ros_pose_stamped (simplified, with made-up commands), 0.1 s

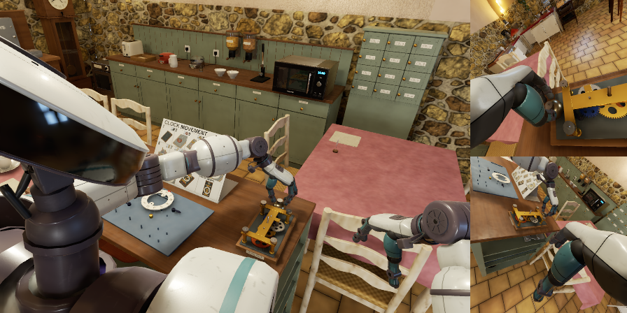R 495 -456 251, 0 0 -100, 87 50 -1, 119, tips 21 -14 152, 30 130 154, 6 130 155. L 845 -161 97, 1 -4 -100, -15 99 -4, 29, tips 22 -34 153, 34 -82 155, 9 -84 154. Base. Camera -108 -245 837, 83 25 -50, 31 -95 3
right_pose: {position: {x: 0.4950, y: -0.4558, z: 0.2509}, orientation: {x: -0.501, y: -0.866, z: 0.002, w: 0.001}}
right_gripper: {position: 0.1190}
right_thumb: {thumb_x: 0.0213, thumb_y: -0.0136, thumb_z: 0.1519}
right_index: {index_x: 0.0299, index_y: 0.1296, index_z: 0.1536}
right_middle: {middle_x: 0.0057, middle_y: 0.1303, middle_z: 0.1545}
left_pose: {position: {x: 0.8448, y: -0.1610, z: 0.0971}, orientation: {x: -0.076, y: 0.997, z: -0.019, w: 0.006}}
left_gripper: {position: 0.0287}
left_thumb: {thumb_x: 0.0224, thumb_y: -0.0339, thumb_z: 0.1531}
left_index: {index_x: 0.0339, index_y: -0.0825, index_z: 0.1551}
left_middle: {middle_x: 0.0091, middle_y: -0.0836, middle_z: 0.1542}
base: {forward: 0.0000, left: 0.0000, turn_left: 0.000}

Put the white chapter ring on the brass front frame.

right_pose: {position: {x: 0.4954, y: -0.4556, z: 0.2509}, orientation: {x: -0.501, y: -0.866, z: 0.003, w: 0.001}}
right_thumb: {thumb_x: 0.0212, thumb_y: -0.0135, thumb_z: 0.1519}
right_index: {index_x: 0.0300, index_y: 0.1295, index_z: 0.1536}
left_pose: {position: {x: 0.8457, y: -0.1599, z: 0.1051}, orientation: {x: -0.077, y: 0.997, z: -0.018, w: 0.004}}
left_gripper: {position: 0.0265}
left_thumb: {thumb_x: 0.0217, thumb_y: -0.0349, thumb_z: 0.1531}
left_index: {index_x: 0.0339, index_y: -0.0814, index_z: 0.1543}
left_middle: {middle_x: 0.0091, middle_y: -0.0816, middle_z: 0.1542}
base: {forward: 0.0001, left: 0.0002, turn_left: 0.000}
